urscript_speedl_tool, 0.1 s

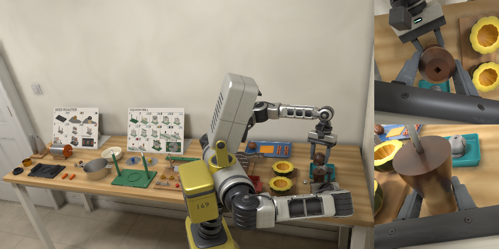R 464 1010 1200, 7 42 90, 100 0 -8, 47. L 463 868 1195, -18 96 -19, -75 -1 66, 52. Base. Camera 1080, -7 45 89, 99 16 0

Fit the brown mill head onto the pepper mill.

speedl(in_tool([0.000, 0.000, 0.000, 0.00, 0.00, 0.00]), a=5) # right
rq_move(169) # right
speedl(in_tool([-0.022, 0.000, 0.080, 0.00, 0.00, 0.00]), a=5) # left
rq_move(158) # left
set_base([0.000, 0.000, 0.00])
